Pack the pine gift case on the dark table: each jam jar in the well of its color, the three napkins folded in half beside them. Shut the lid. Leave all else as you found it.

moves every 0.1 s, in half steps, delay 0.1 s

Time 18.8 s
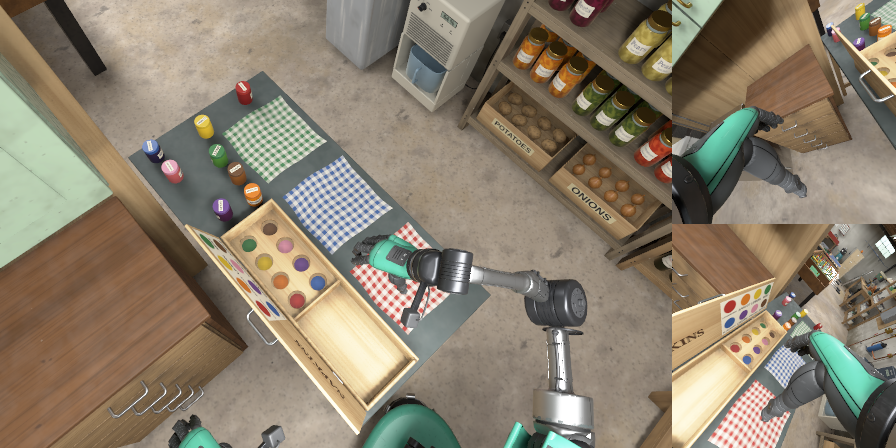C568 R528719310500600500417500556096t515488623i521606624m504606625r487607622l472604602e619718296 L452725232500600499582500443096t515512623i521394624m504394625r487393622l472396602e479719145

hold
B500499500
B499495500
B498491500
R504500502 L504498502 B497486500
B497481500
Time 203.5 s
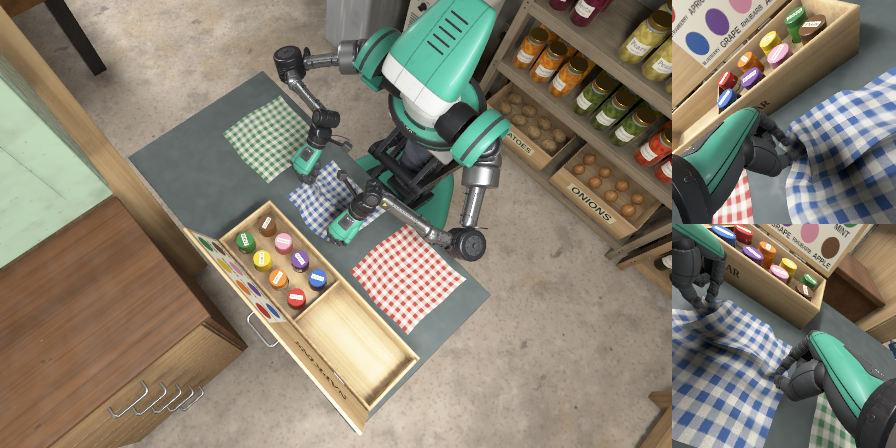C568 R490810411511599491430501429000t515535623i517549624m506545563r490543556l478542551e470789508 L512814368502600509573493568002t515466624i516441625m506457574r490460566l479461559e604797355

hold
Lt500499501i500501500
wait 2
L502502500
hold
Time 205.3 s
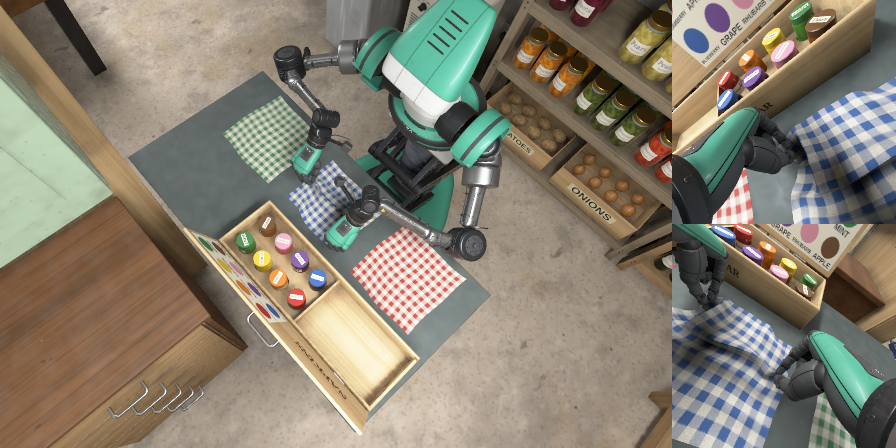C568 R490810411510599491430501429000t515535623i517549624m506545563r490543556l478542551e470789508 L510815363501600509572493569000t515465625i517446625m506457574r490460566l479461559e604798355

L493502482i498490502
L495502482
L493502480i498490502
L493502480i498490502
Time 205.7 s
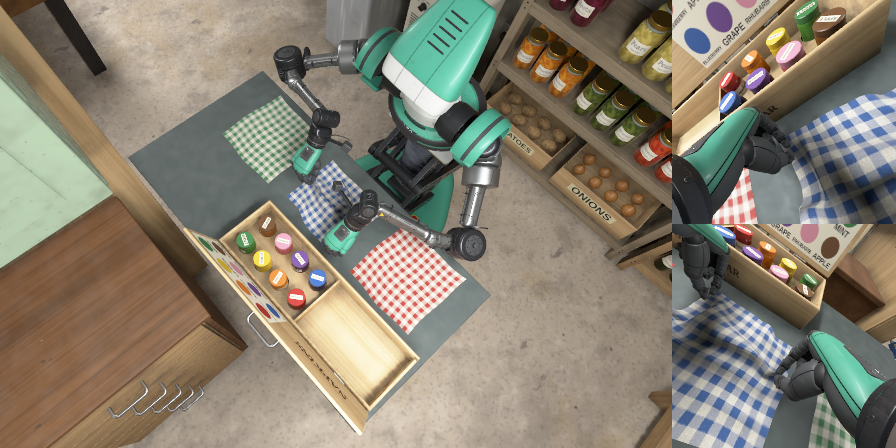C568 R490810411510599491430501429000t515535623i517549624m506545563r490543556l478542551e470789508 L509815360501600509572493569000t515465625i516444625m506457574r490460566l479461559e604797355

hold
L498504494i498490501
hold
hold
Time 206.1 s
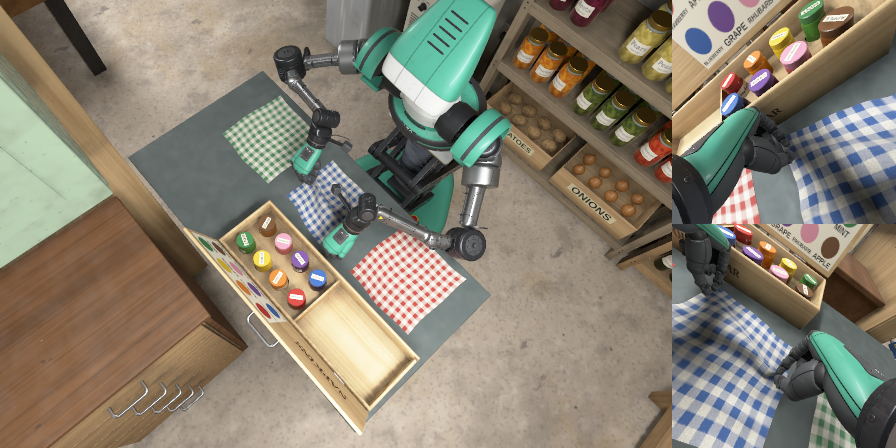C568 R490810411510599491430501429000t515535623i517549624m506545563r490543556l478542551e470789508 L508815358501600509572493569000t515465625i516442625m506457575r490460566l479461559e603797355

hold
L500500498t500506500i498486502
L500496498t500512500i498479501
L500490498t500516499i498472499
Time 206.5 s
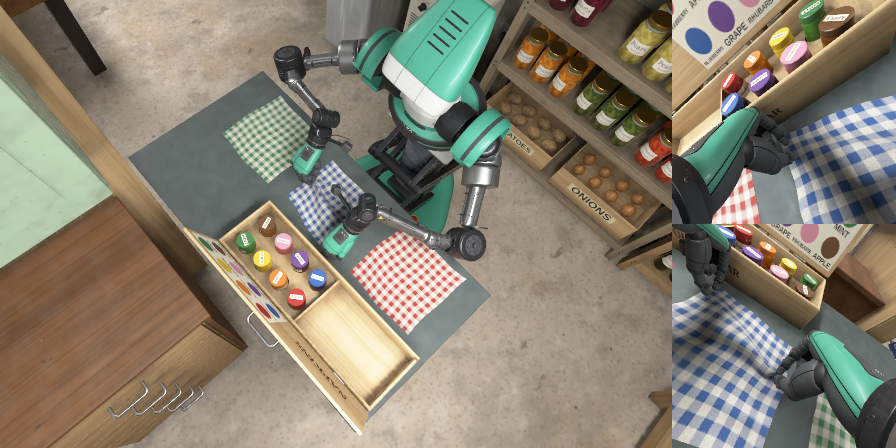C568 R490810411510599491430501429000t515535623i517549624m506545563r490543556l478542551e470789508 L508815358501600509572493569002t515465625i516439625m506457575r490460566l479461559e603797355

L500484498t500518500i499471497
L506482506i500488499
L511482513500502502500t500507500i501501500
L519488521502502504500i501508501
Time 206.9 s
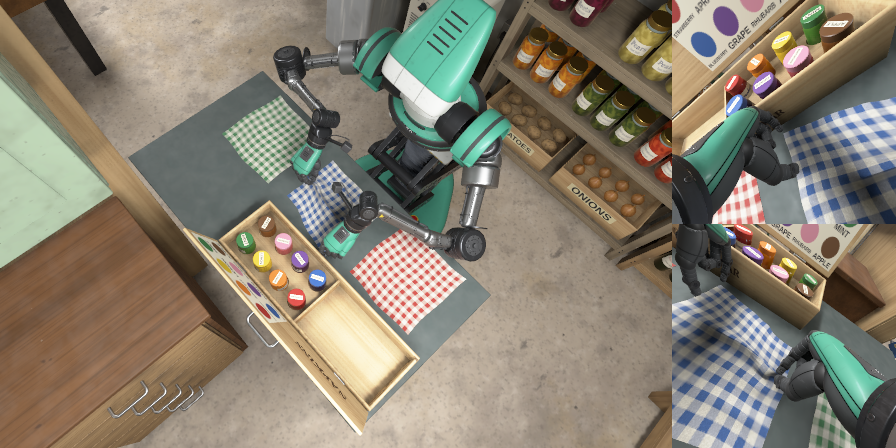C568 R490810411511599491430501429000t515535623i517549624m506545563r490543556l478542551e470789508 L509812358501600509572493569038t515486625i514409624m506457575r490460566l479461559e603796355

L524496530502502504500i501508501
L528498534502502506500i500505501
L532498538502502506500i500503500
L532500538502502506500
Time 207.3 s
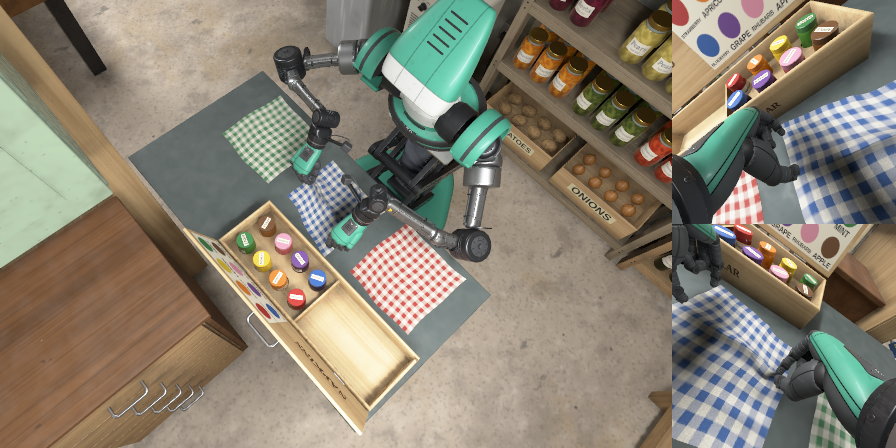C568 R490810411511599491430501429000t515535623i517549624m506545563r490543556l478542551e470789508 L513811363498600509574495568034t515487624i515418625m506457575r490460566l479461559e607797355

L532500536502502506500
L528500534502502506500
L524500530
L519506523500500502500
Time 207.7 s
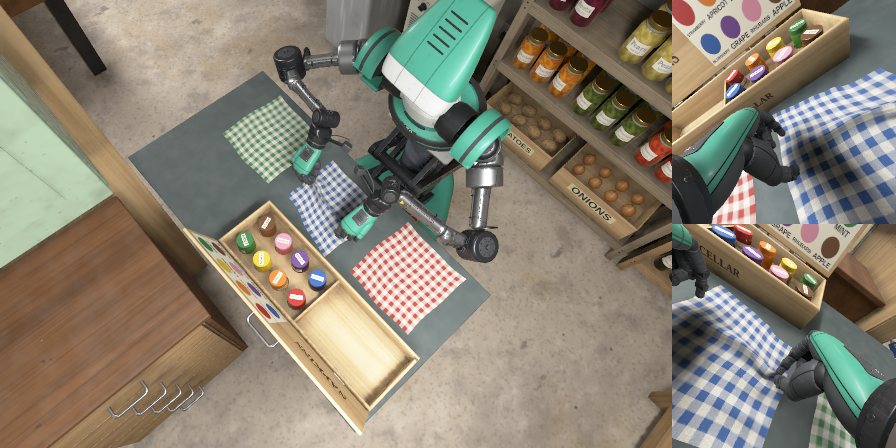C568 R490810411511599491430501429000t515535623i517549624m506545563r490543556l478542551e470789508 L519811371493599510575499567033t515486624i515420625m506457575r490460566l479461559e614799355

L513512517500500502500
L507516511
L502514504e512498499
L500512500e508498499
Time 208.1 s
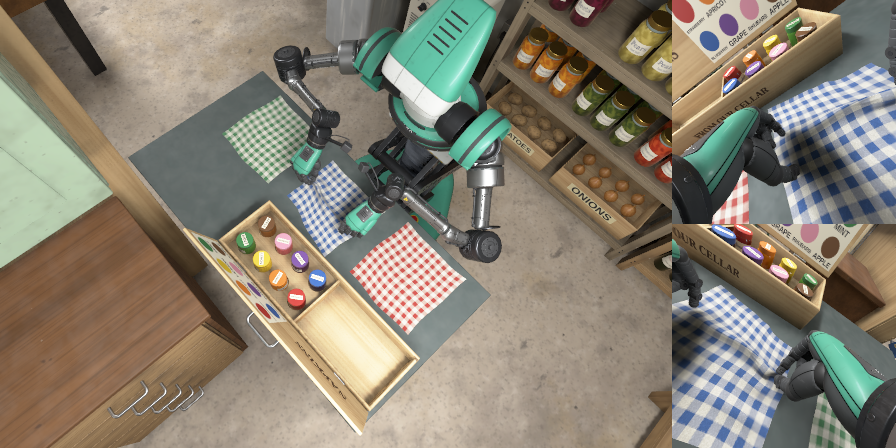C568 R490810411511599491430501429000t515535623i517549624m506545563r490543556l478542551e470789508 L522813375491599510575500567033t515486624i515420625m506457575r490460566l479461559e616801355

L500506498
hold
hold
hold
hold
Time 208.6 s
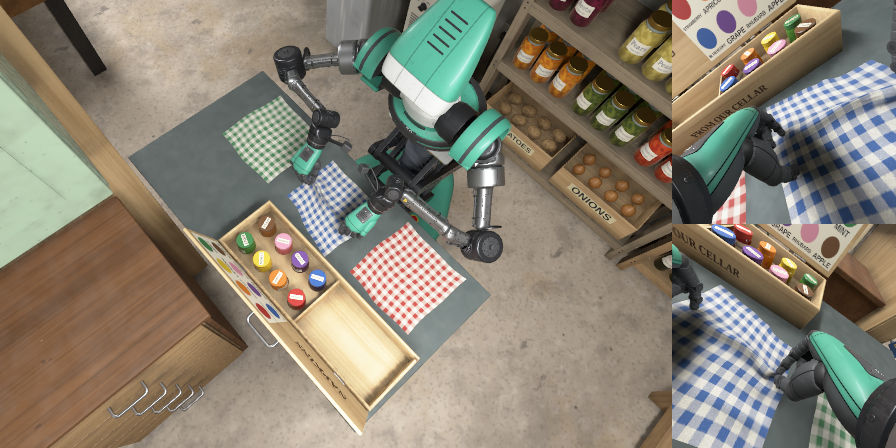C568 R490810411511599491430501429000t515535623i517549624m506545563r490543556l478542551e470789508 L522815375491599510575500567033t515486624i515420625m506457575r490460566l479461559e617800355

L500502500
L500504500
L502506500
L502506502
hold
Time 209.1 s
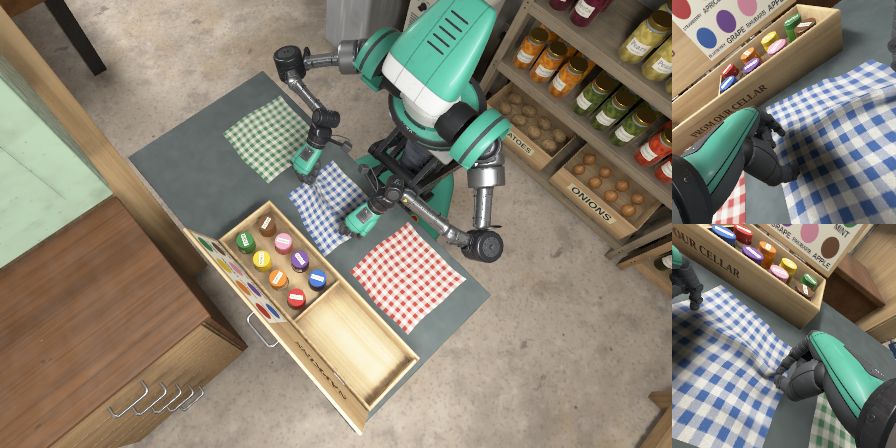C568 R490810411510599491430501429000t515535623i517549624m506545563r490543556l478542551e470789508 L522815375491599510575500567033t515486624i515420625m506457575r490460566l479461559e618800355

Lt500501500
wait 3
Lt500496500i500505500
hold
hold
Lt500495500i500505500
hold
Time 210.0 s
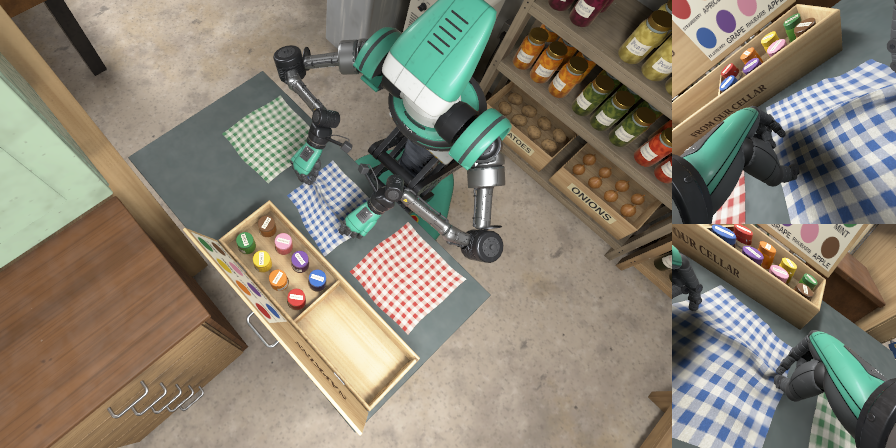C568 R490810411510599491430501429000t515535623i517549624m506545563r490543556l478542551e470789508 L522815375491599510575500567031t515485624i515422625m506457574r490460566l479461559e618800355

Lt501500500i500505500
hold
Li500505500
Lt500499500i500505500
Lt500499500i500505500
Li500506500
hold
Li501502499
Lt500494500i501507499m500500499
Lt501489499i502511498m500500497r500500497l500500498
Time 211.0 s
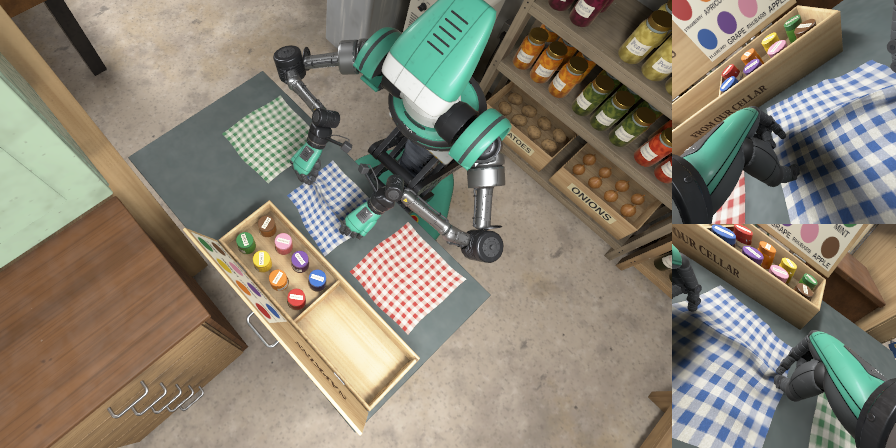C568 R490810411511599491430501429000t515535623i517549624m506545563r490543556l478542551e470789508 L522815375491599510575500567030t515486624i515425625m506457574r490460566l479461559e618800355

Lt501488499i501512498l501500497
Lt501488498i501509498m500500497r500500497
Lt501488499i501506499m500500497r500500497l501499497
Lt500489499i500504500m500500497r500500497
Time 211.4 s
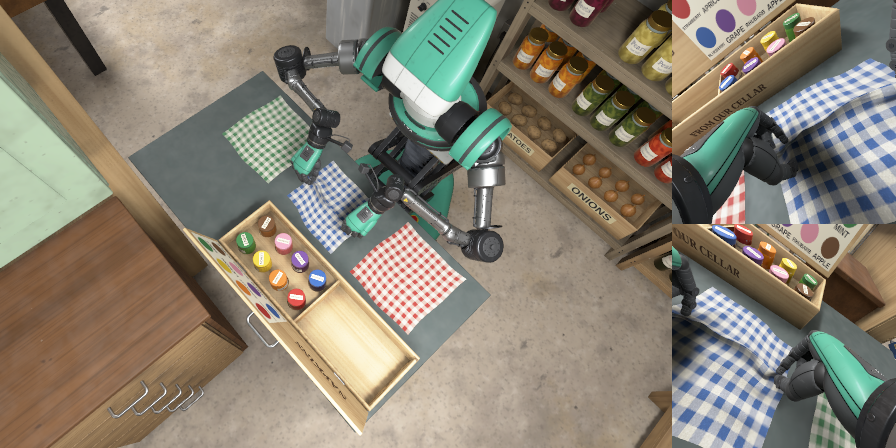C568 R490810411510599491430501429000t515535623i517549624m506545563r490543556l478542551e470789508 L522815375492599510575499566020t515481624i516436624m506457571r490460563l479461557e618801355

L498504498i500504500m500500497l501499498
Lt500490499i500504500m500500497r500500497l500500498
Lt500490498i500504499m500500497l500500498
Lt500489498i500504499m500500497r500499497l500500498
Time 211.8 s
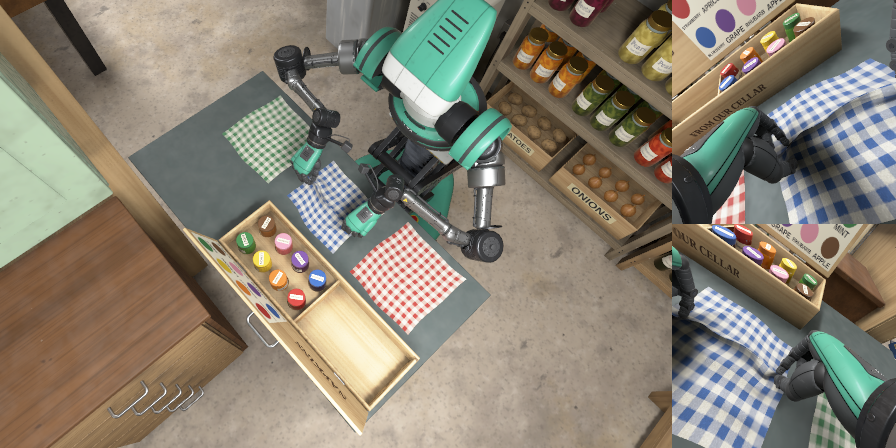C568 R490810411510599491430501429000t515535623i517549624m506545563r490543556l478542551e470789508 L522815375492599510575499566013t515477624i516441623m506457567r490460560l479460554e618801355

Lt500490498i500504499l500499498
Lm500499498
Lt500493499i500503500r499499499
Ll500499499
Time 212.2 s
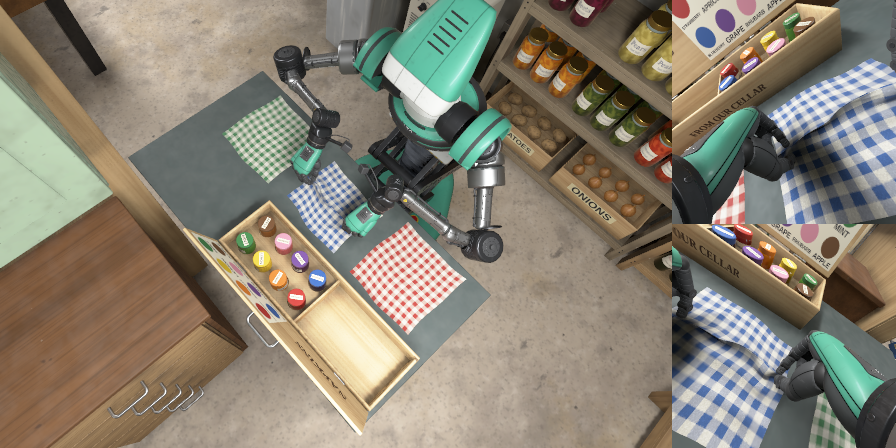C568 R490810411510599491430501429000t515535623i517549624m506545563r490543556l478542551e470789508 L522815375492599510575499566004t516470623i517445623m507457564r490459557l479459552e618801355

Lt500495499m500499499r500499499
Lt500494499i500504499r500499499
hold
Li501504499r500499499
Lt500495499
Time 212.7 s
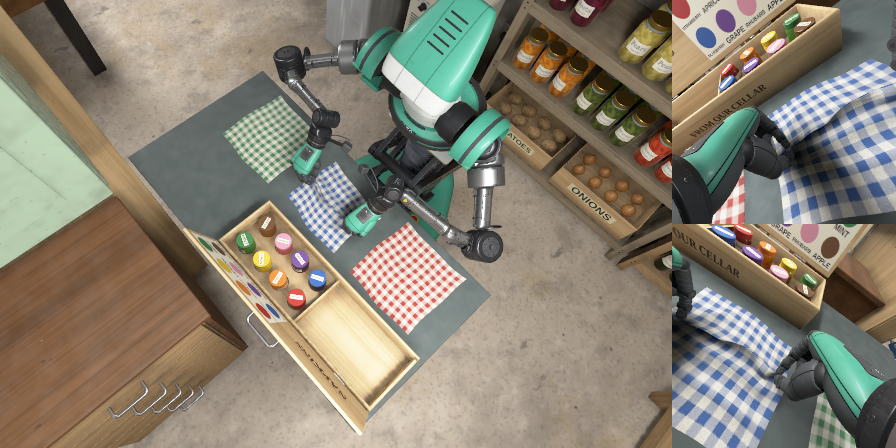C568 R490810411511599491430501429000t515535623i517549624m506545563r490543556l478542551e470789508 L522815375491599510575500567000t516465623i517446623m507455562r490458556l478458551e618801355

Li501504499
Lt500495499i500505499
Lt500490497i501510497m500500501
Lt501486496i502513495
Lt501485495i503514494
Lt501485495i503514494
Lt501485495i502515494m500500499
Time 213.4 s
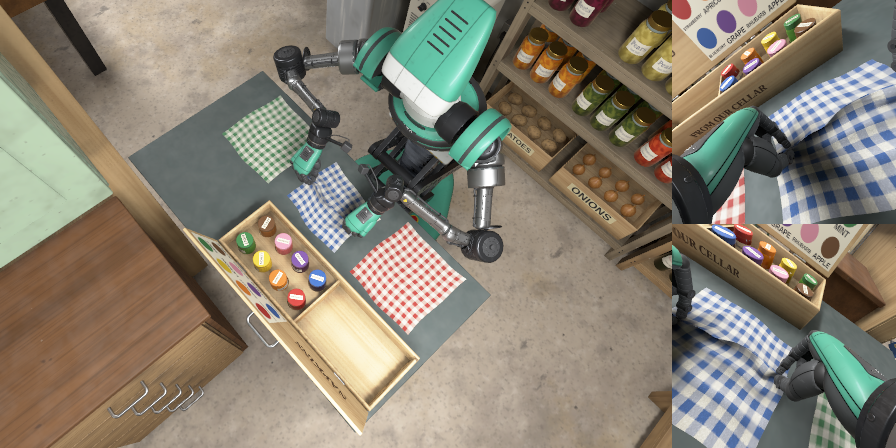C568 R490810411511599491430501429000t515535623i517549624m506545563r490543556l478542551e470789508 L522815375491599510575500567000t517464623i518447624m507455563r490457556l478458551e618801355

hold
Li501515493
Lt502484494i503516493
hold
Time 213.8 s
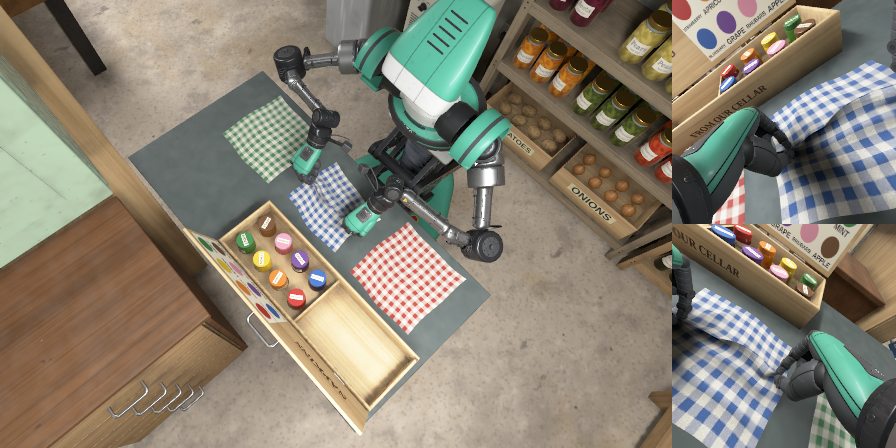C568 R490810411511599491430501429000t515535623i517549624m506545563r490543556l478542551e470789508 L522815375491599510575500567000t516463623i518448624m507455562r490457556l478458551e618801355

Ri503485493
R502502502t502511496i501494497m500500502r500499502l500499501
R504506502t501498500i499510501m500499507r500498506l501498506
R504508502t501490501i498520502m500500507r500499506l501497506
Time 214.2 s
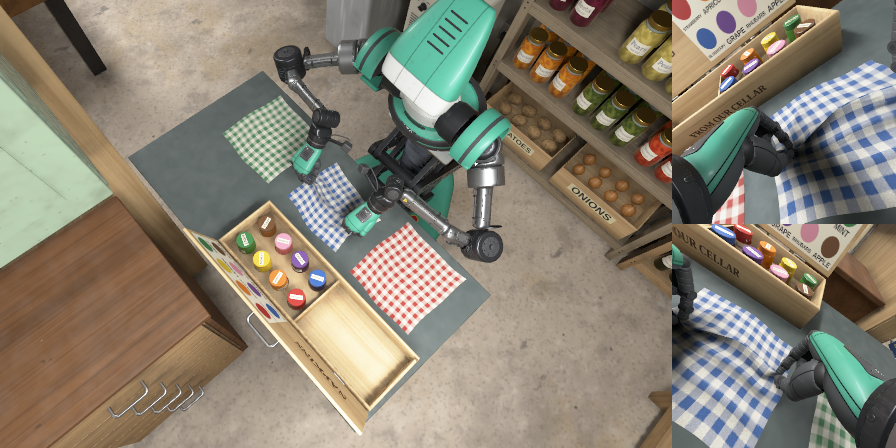C568 R490811411511599491430501429000t515535623i517549624m506545564r490542557l478541551e470789508 L522815375491599510575500567000t516463623i520449624m507455562r490457556l478458551e618801355

R506506502t501487501i498521501m500499505r500499505l501499507
R506506504t500489501m500500502
R506506504t499496500i499505500m500500502r500500502
R506504504m500500502r500500502
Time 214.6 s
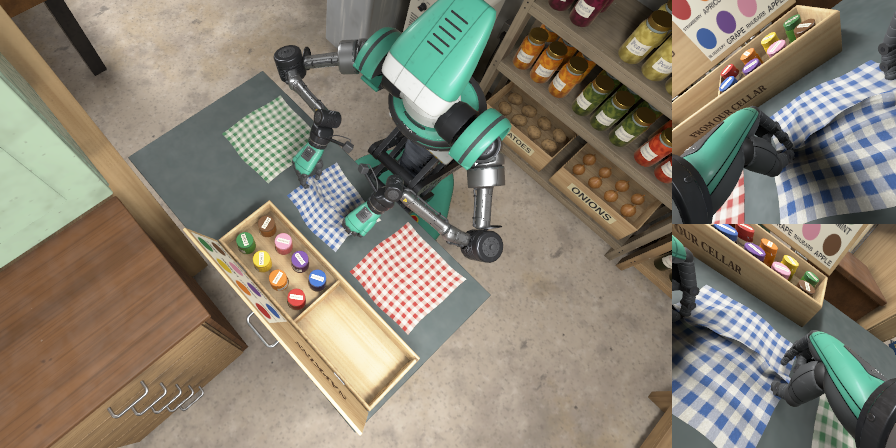C568 R492812412510599491430501429018t515524624i515570625m507544570r490541563l479539559e470790509 L522815375491599510575500567000t516463623i520449624m507455562r490457556l478458551e618801355

R506504504m500500502r500500502l500500501
R504506504i500499500m500500502
R502506502m500500502r500499501
R500506500r500499501
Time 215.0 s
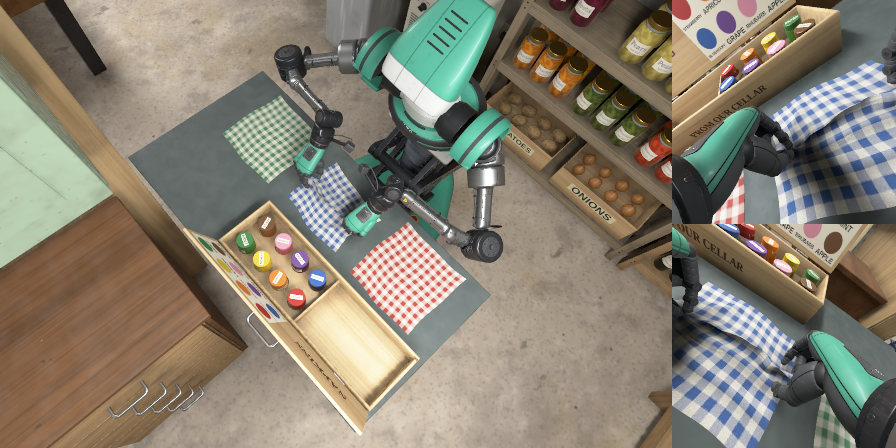C568 R492813413511599491430501429018t515524624i515570625m507544573r490541565l479539560e471790510 L522815375491599510575500567000t516463623i520449624m507455562r490457556l478458551e618801355

R500506500
R500506500
hold
hold
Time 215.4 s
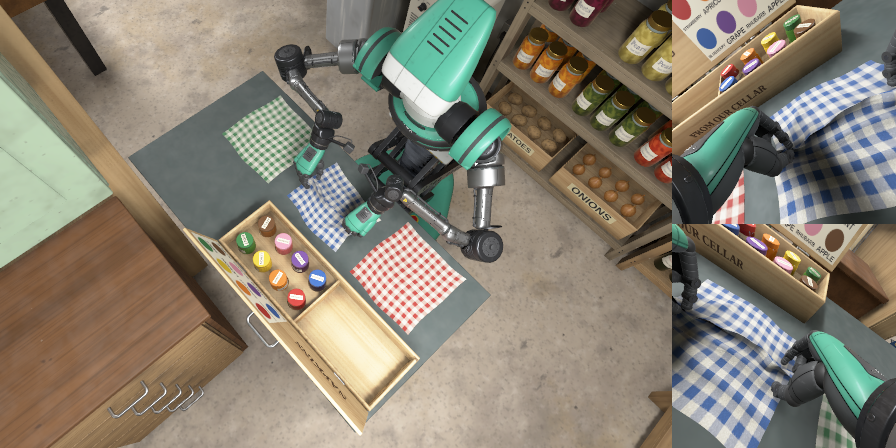C568 R492815413511599491430501429018t515524624i515570625m507544574r490540566l479539560e471791510 L522815375491599510575500567000t516463623i520449624m507455562r490457556l478458551e618801355

hold
R500500498
R500504498
R502506498
R502506500
R500504500t501504499i501495499
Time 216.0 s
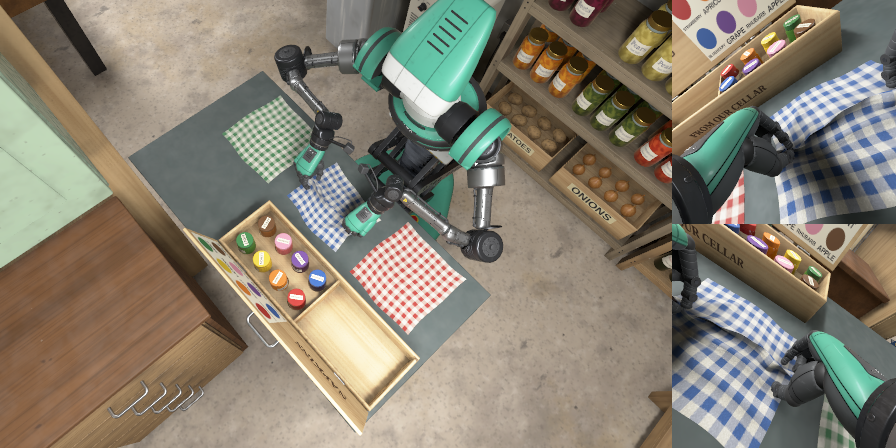C568 R492815413511599491430501429018t515524624i515570625m507544574r490540566l479539560e471791510 L522815375491599510575500567000t516463623i520449624m507455562r490457556l478458551e618801355

R500506500t501511498i501489498m500500497r500500497l500500497
Rt502516496i503483496
Rt501514497m500500497r500500497l501500497
Rt500507499i501490498m500500497r500500497l501501498
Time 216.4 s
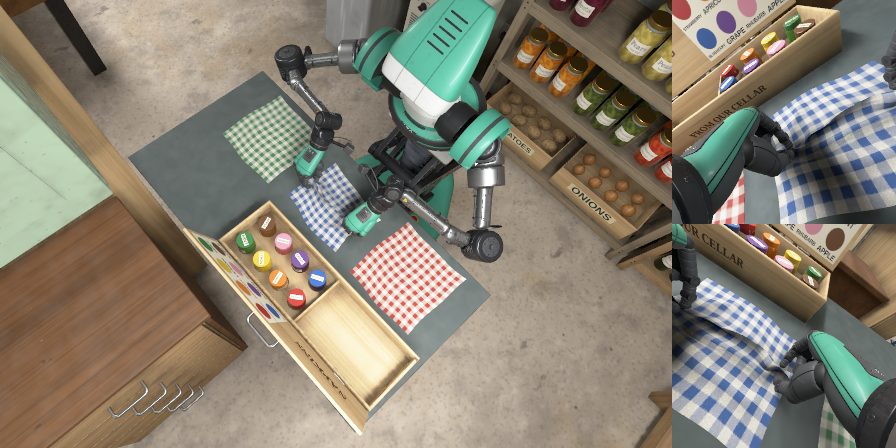C568 R492816413510599491430501429001t516536621i517560623m507544571r490540563l479539557e471791511 L522815375491599510575500567000t516463623i520449624m507455562r490457556l478458551e618801356

Rt499500501i499500501m500500497r500500497l501501498
Rt500497501i499503501m500500497l500500498
Rt499497501i499503501m500500497r500500497l500500498
Rt499496502i499504502r500501498l500500498
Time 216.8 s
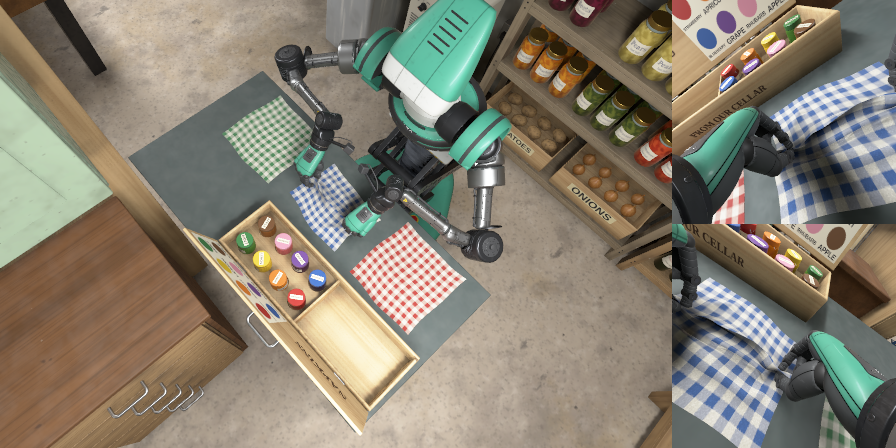C568 R492816413511599491430501429000t516538622i517556623m507544568r490540561l479540555e471791511 L522815375491599510575500567000t516463623i520449624m507455562r490457556l478458551e618801356

Rt499496502m500500499r500502499l500501499
Rt499494502i499505502m500500501r500501501l500500501
R500500500t499489502i499511502m500500502r500500502
R500496500t499481502i498519502m499500505r500498503l500499504
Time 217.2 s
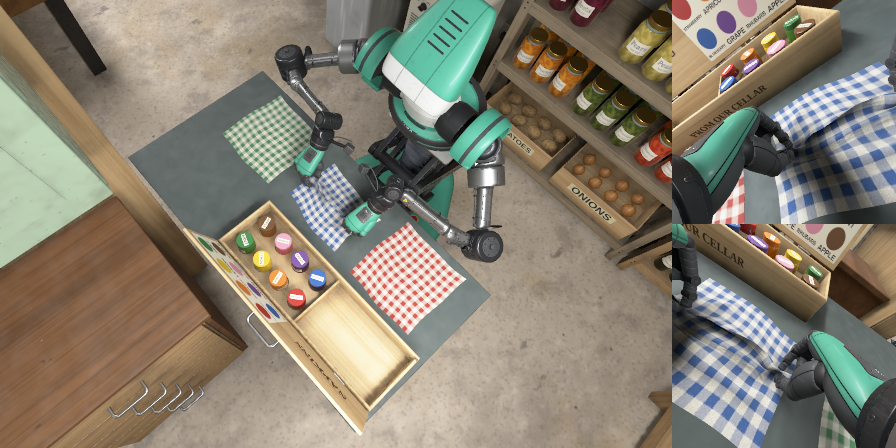C568 R492816413511599491430501429000t516536623i516557624m507544567r490541559l479540554e471791511 L522815375491599510575500567000t516463623i520449624m507455562r490457556l478458551e618801356

R500492500t499479501i499522501m499500504r500498504
R500488498t500482500i499518500l500500503
R502484498t500491500i500509500m500500502l500500502
R502482500t500497500i500502500m500500503r500500502
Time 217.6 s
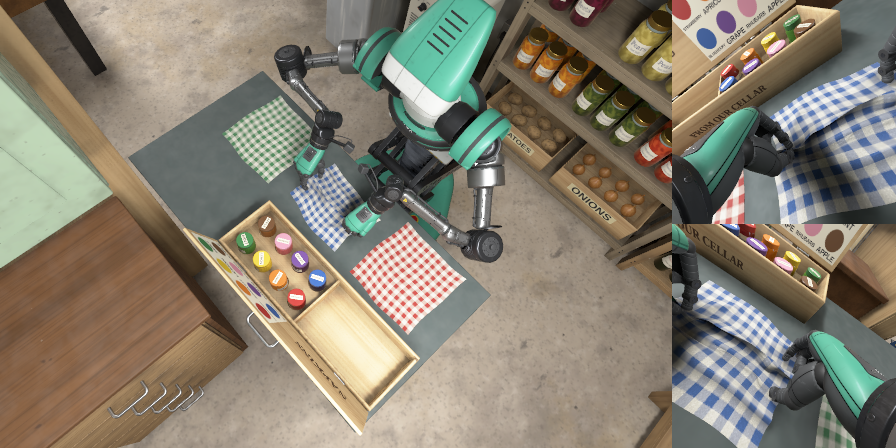C568 R492814413511599491430501429033t515514624i515580625m506544571r491539563l478540558e471791510 L522815375491599510575500567000t516463623i520449624m507455562r490457556l478458551e618801355

R500484500m500500503
R498484498r500501501l501500501
R498480498r500501501l501499501
R494478496504500498500
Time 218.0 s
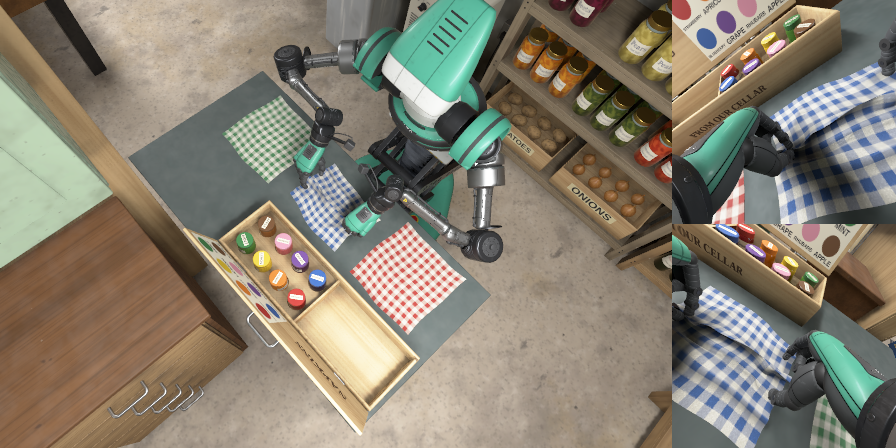C568 R492811413511599491430501429034t515513624i515581625m506544574r491539565l478540559e470790509 L522815375491599510575500567000t516463623i520449624m507455562r490457556l478458551e618801355

R485486489508502497500
R479494483512502495500
R473498480516502495500
R473502478516502495500
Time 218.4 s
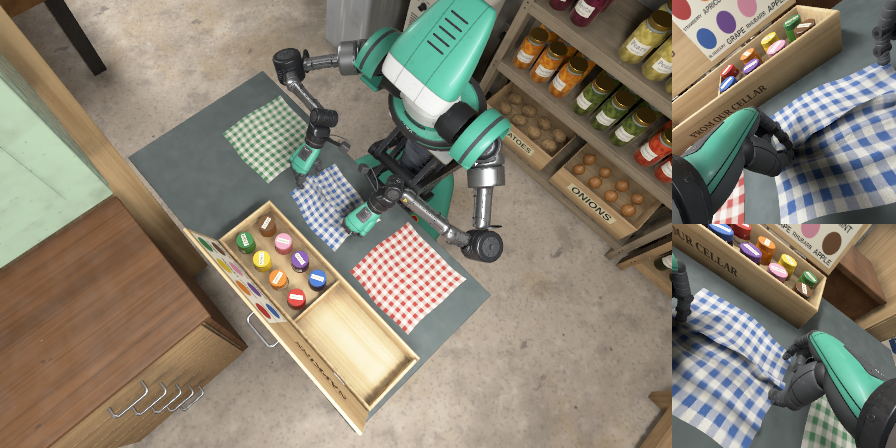C568 R489808411513599497429508430034t515513624i515581625m506544574r491540566l479539560e470788504 L522815375491599510575500567000t516463623i520449624m507455562r490457556l478458551e618801355

R477512482512502495500
R485520489508502497500
R492522495
R498520498
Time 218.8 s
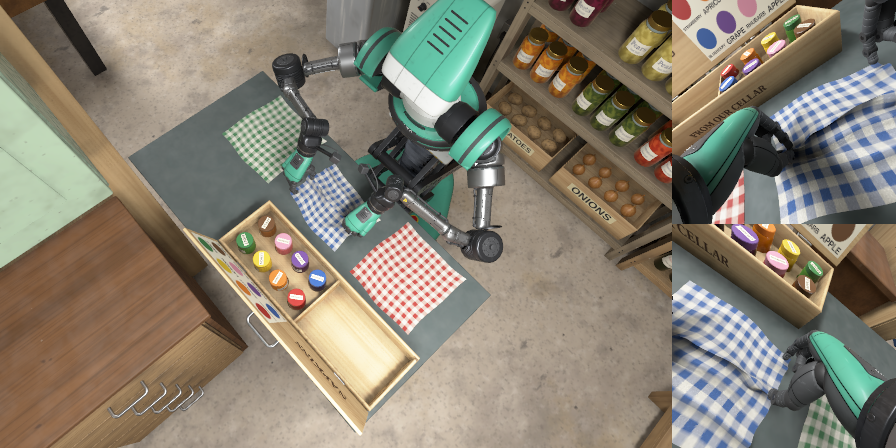C568 R485811408516598506429516432034t515513624i515581625m506544574r491540566l479539560e470788499 L522815375491599510575500567000t516463623i520449624m507455562r490457556l478458551e618801356

R500516498
R500508498
R500502500
hold
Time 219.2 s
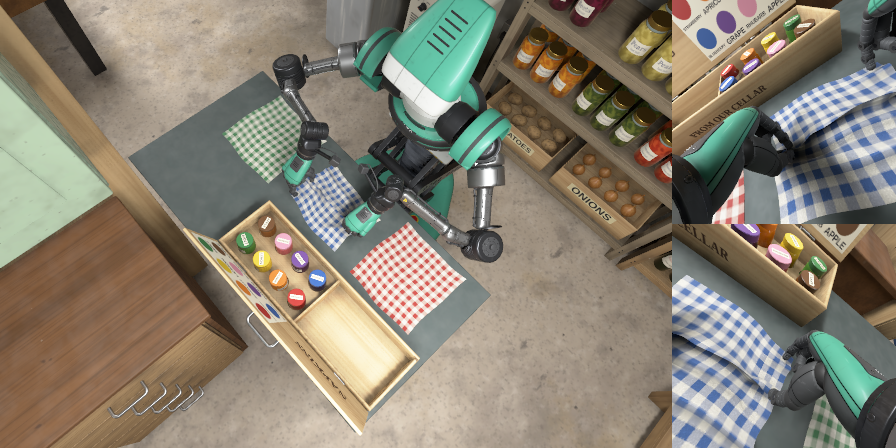C568 R485813408516599506429516432034t515513624i515581625m506544574r491540566l479539560e470789499 L522815375491599510575500567000t516463623i520449624m507455562r490457556l478458551e618801355

R500500500
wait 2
R500502500
hold
R502504500
hold
